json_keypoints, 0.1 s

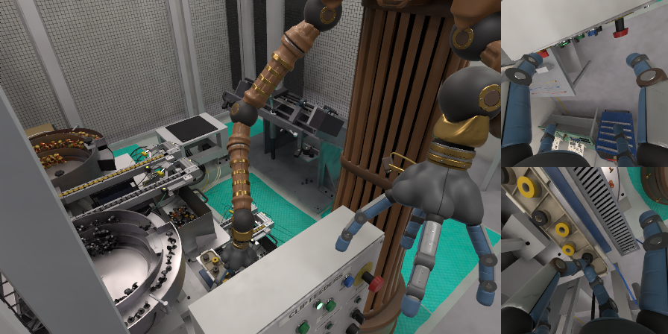R 663 -118 155, 23 2 -97, -7 100 1, 1, tips 0 -10 179, 128 0 170, 0 11 178, -128 0 171. L 672 413 762, 39 10 -92, -85 -35 -40, 195, tips 0 110 179, 110 0 179, 0 -110 179, -110 0 179. Base. Camera 1075 503 1220, -52 -62 -58, -75 66 -5
{"right": {"points": [635.7, -120.4, 272.2, 663.4, -128.4, 155.3, 662.0, -107.2, 155.4], "thumb": [0.0, -9.9, 178.7], "index": [128.2, 0.0, 170.4], "middle": [0.5, 10.9, 178.0], "ring": [-128.3, 0.0, 170.7]}, "left": {"points": [625.5, 401.2, 871.6, 580.7, 374.8, 719.0, 763.3, 450.9, 804.2], "thumb": [0.0, 109.8, 178.8], "index": [109.8, 0.0, 178.8], "middle": [0.0, -109.9, 178.8], "ring": [-109.8, 0.0, 178.8]}, "base": [0.0, 0.0, 0.000]}

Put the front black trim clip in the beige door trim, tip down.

{"right": {"points": [634.6, -120.4, 266.1, 662.3, -127.9, 149.2, 661.0, -107.9, 149.3], "thumb": [0.0, -7.0, 177.2], "index": [128.3, 0.0, 170.3], "middle": [0.4, 6.6, 175.5], "ring": [-128.2, 0.0, 170.8]}, "left": {"points": [625.6, 401.4, 871.6, 580.7, 374.9, 719.0, 763.4, 451.1, 804.1], "index": [109.9, 0.0, 178.8]}}
